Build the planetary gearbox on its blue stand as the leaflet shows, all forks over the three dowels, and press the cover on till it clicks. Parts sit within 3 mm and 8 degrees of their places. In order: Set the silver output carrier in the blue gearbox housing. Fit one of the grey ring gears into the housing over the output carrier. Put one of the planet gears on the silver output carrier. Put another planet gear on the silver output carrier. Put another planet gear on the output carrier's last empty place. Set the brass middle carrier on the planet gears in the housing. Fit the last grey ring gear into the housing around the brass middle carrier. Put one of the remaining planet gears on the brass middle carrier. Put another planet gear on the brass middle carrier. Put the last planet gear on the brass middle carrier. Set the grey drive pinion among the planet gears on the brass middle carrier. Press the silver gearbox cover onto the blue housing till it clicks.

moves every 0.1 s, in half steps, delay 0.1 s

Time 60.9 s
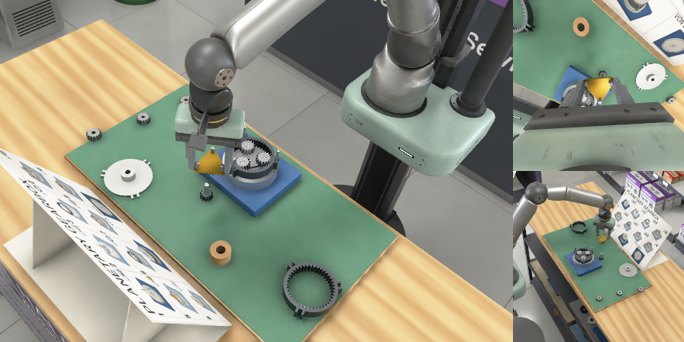C549 R490672407500600500400500503054e557583456

R559494567500464500500
R559506565502464500500
R558516561502468498500
R545534547500474498500
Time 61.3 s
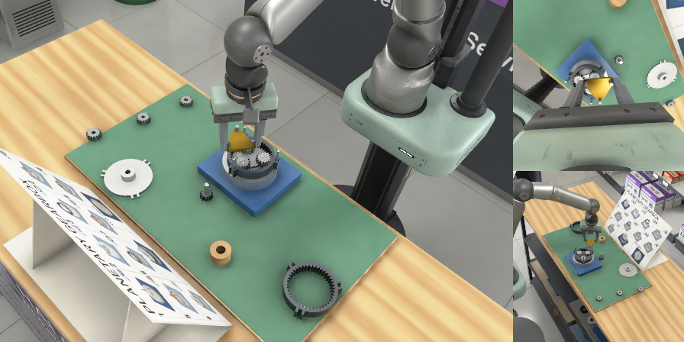C549 R505673423500600500404500474054e570572471

R531546531500482500500
R514542518500492500500
R505528507
R500514500
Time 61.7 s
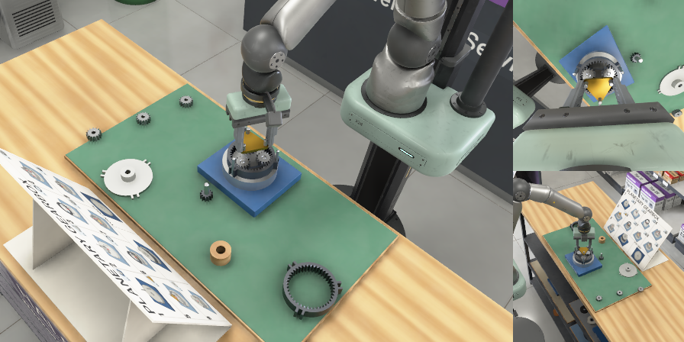C549 R509681428500600500406500466054e570571472

R500504498
hold
hold
R500504500502498500500
R500510498
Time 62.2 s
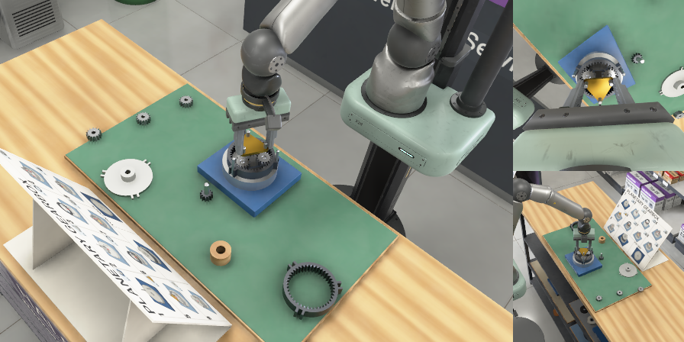C549 R509682428500600500406500465054e569572471

R500512498
R500510500
R500506500
hold
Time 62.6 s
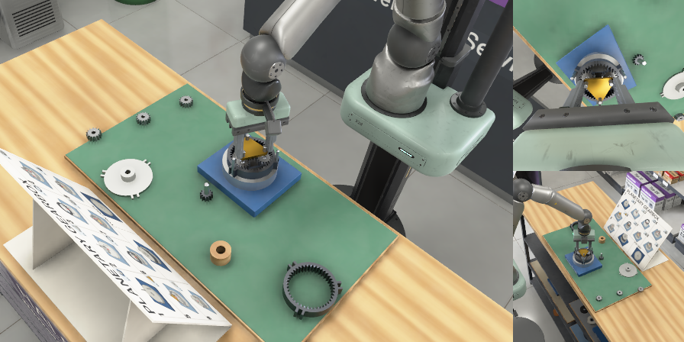C549 R509685428500600501406500465054e568572470

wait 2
R500504500500502500500
R500508500500506500500
R500510500500508500500
R500508500500506500500
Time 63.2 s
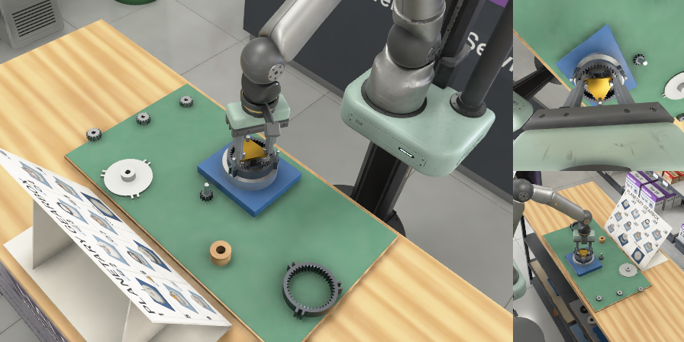C549 R509686427500600501405500468054e568573469

R500504500500504500500
R500502500500502500510
R500500500500500500507
hold
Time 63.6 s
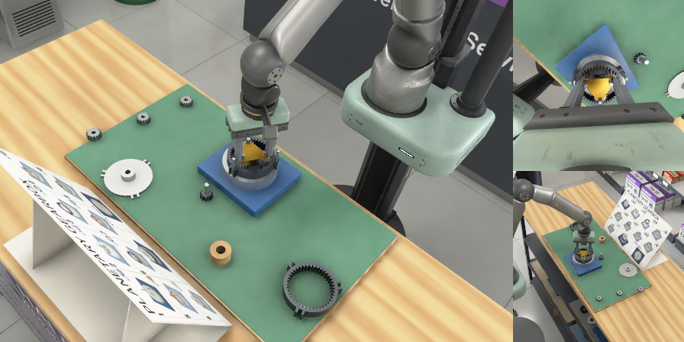C549 R509687427500600501405500470064e567573469

hold
hold
hold
R500486502
R500466500
